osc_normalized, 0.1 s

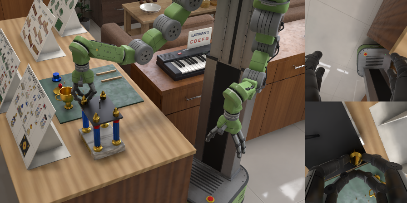R 603 -353 972, 0 0 -100, 67 -75 0, 20, tips 17 -18 146, 18 18 146, -18 5 145, -18 -5 145. L 384 252 901, 0 0 -100, 0 -100 0, 126, tips 18 74 147, 18 -74 147, -18 -74 147, -18 74 147. Base. Camera 1532 731 1956, -65 -49 -58, -63 78 4

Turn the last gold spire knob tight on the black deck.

[-0.006, -0.002, 0.005, 0.000, 0.000, 0.000, 0.93, 0.000, 0.000, 0.000, 0.000, 0.000, 0.000, 0.000, 0.000, 0.000, 0.000, 0.000, 0.000, 0.000, 0.000, 0.000, 0.000, 0.000, 0.000, -1.00, 0.000, 0.000, 0.000, 0.000, 0.000, 0.000, 0.000, 0.000, 0.000, 0.000, 0.000, 0.000, 0.000, 0.000, 0.000]
